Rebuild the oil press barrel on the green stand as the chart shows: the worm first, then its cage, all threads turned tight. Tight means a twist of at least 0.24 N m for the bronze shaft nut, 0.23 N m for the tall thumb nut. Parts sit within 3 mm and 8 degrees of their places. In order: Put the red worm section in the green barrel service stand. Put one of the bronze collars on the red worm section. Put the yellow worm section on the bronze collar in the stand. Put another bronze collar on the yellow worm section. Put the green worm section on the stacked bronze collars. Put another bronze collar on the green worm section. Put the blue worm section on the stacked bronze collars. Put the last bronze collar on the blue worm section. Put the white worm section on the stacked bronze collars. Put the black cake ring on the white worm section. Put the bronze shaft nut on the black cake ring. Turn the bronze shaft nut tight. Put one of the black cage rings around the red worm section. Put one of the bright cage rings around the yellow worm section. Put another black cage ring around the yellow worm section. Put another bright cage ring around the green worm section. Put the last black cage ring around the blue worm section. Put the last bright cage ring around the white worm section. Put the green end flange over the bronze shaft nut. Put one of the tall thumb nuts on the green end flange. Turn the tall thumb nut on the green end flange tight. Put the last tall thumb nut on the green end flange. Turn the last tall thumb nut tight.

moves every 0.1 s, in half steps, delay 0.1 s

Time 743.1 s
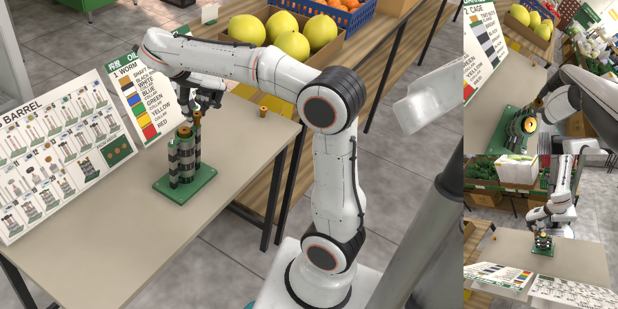C542 R485683492499600501580500560010t523545676i523587678m510564589r485561579l469559573e546608407

R501498502497576499500
R501498502497576499500
R502498499497570499500
R503498501497562499500
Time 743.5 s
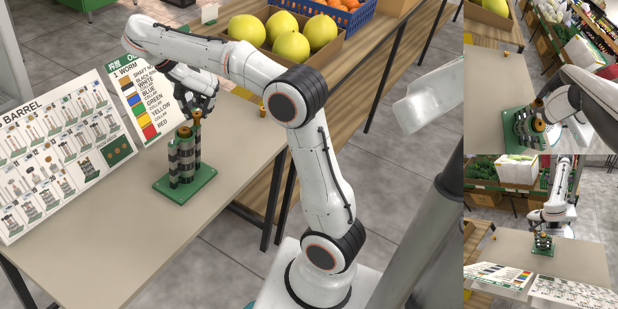C542 R485683492500600500600500509010t523545676i523587678m510564589r485561579l469559573e533615418

R503498501497544499500
R503498501500522500500
R502498499500506500500
hold
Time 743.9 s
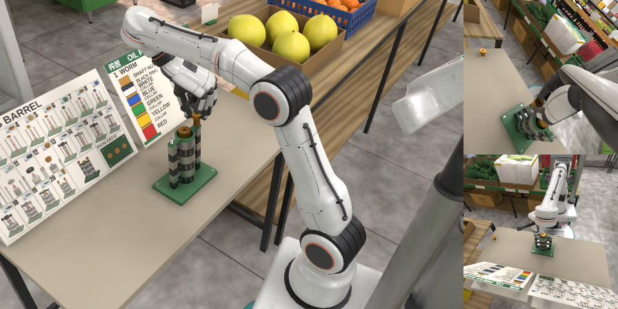C542 R485683492500600500599500488010t522544676i523587678m510564589r485561579l469559573e530618423

hold
R502496499500502500500t502514496i502485495
Rt500501500i500499500l500500501
R503498501500502500500t500499500i500501500l500500501
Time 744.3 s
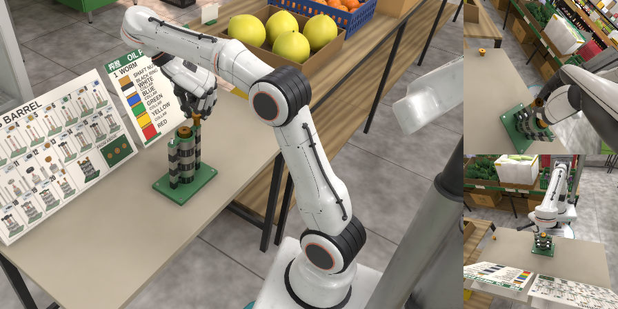C542 R485683492501600500599499488011t522544677i523588678m510564589r485561579l469559573e530619423

R502498499500504500500t500499500i500501500l501500500
R502498499t501499500i500501500l501500500
R502498499500498500500t501498500i500502500
R504498498500476500500t500494499i499506499m500500503r500499502l501498503
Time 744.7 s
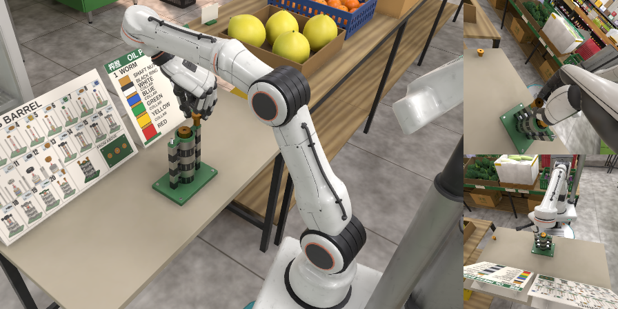C542 R485683492501600500599499487015t523541677i523590679m510564589r485561579l469559573e529619423

R504498498501452502500t499495500m500498510r500497508l501497504
R501496497501436502500t499498500i499503500m500499507r500498505l501496505
R501498497500428500500m499499509r500498509l501499507
R501498497500424500500m499499507l501500505
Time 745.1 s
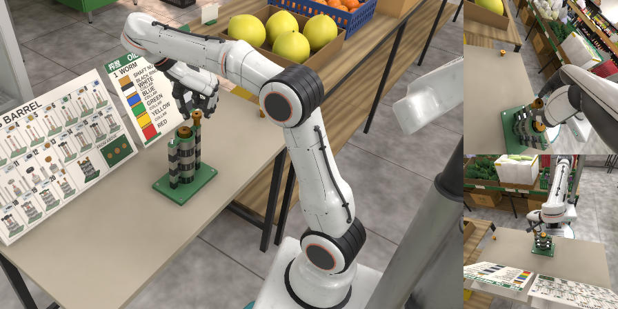C542 R485683492501600499595499530021t522537677i522596678m509562598r486558587l469555579e536613415

R501496497501422502500m499499507r500499506l501501504
R501496497502424504500m500500503l501500503
R501498497503424503500m500501502
R502498499503424501500r500500501
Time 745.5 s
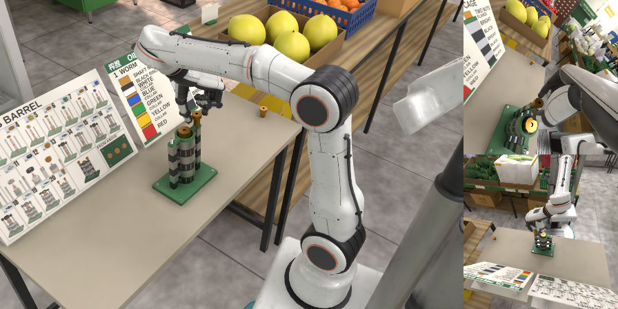C542 R485683492501600499564500577020t522538677i522596678m509561604r486557593l470555584e551606403

R501496497501424502500
R501496497501424502500m500500501
R501498497502426504500
R502498499502424504500
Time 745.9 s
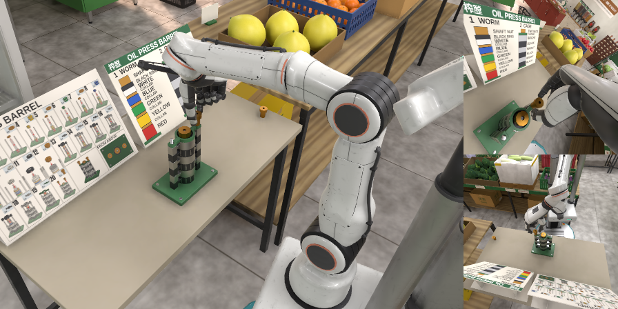C542 R485683492502600499519501598020t522538677i522595678m509562605r486557594l470555585e561604396

R502498499502426504500
R502498499502432504500
R502498499502438504500
R502498499500444504500
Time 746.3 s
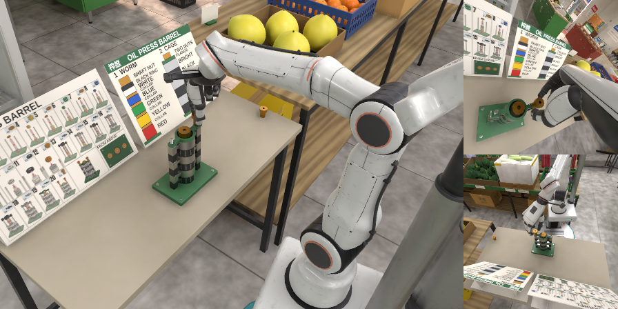C542 R485683492502600500462501592020t522538677i522595678m509562605r486557594l470555585e571604388

R502496499500450504500
R502498499501452502500
R502498499501452502500
R500500500499450503500
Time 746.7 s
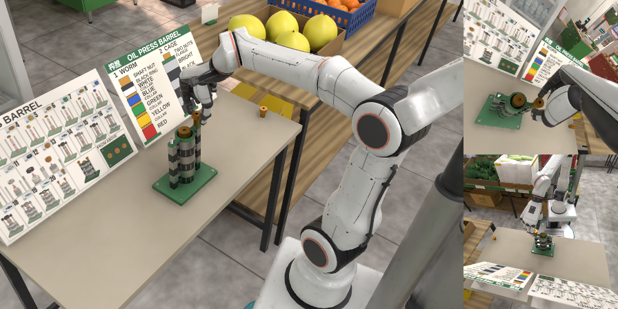C542 R485683492502600501431501572020t522538677i522595678m509562605r486557594l470555585e570604387

R501500502499448503500
R501498502499446503500
R500498500499444503500
R499500498496440502500
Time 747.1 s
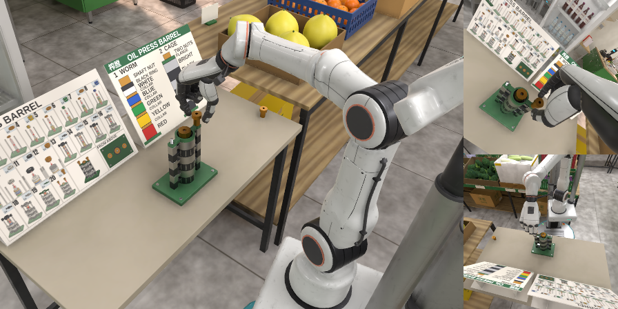C542 R485683492501600502408500539020t522538677i522595678m509562605r486557594l470555585e566604393

R500500500496434500500
R500500500498430501500
R500500500498428501500
R500500500496426500500
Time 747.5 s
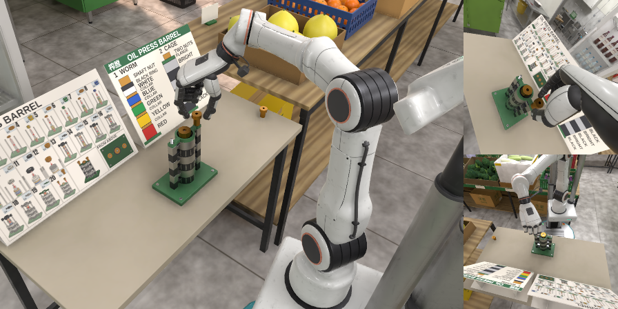C542 R485683492500600503401500489020t522538677i522595678m509562605r486557594l470555585e560606406

R500500500495424498500
R502500499497424499500
R501500497497424499500
R499500498495428498500
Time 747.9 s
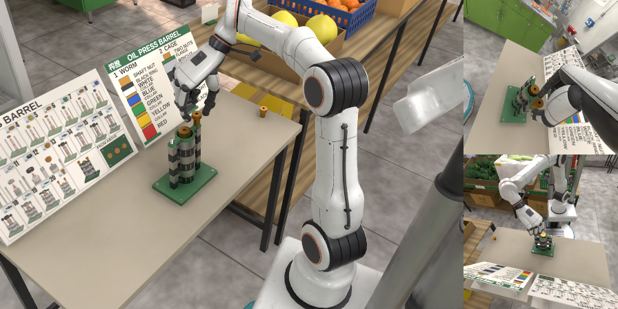C542 R485683492499600503423501437020t522538677i522595678m509562605r486557594l470555585e552611422

R497500499496438495500
R499500498497454497500
R499500498497476497500
hold
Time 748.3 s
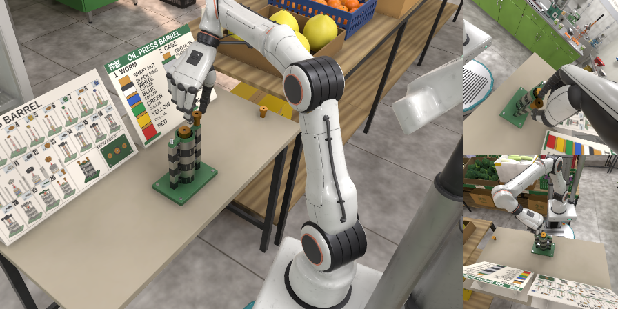C542 R485683492499600501449501414020t522538677i522595678m509562605r486557594l470555585e546616431

hold
hold
R503498497t500504500i500495500
R503498497500502500500t500505500i500494500
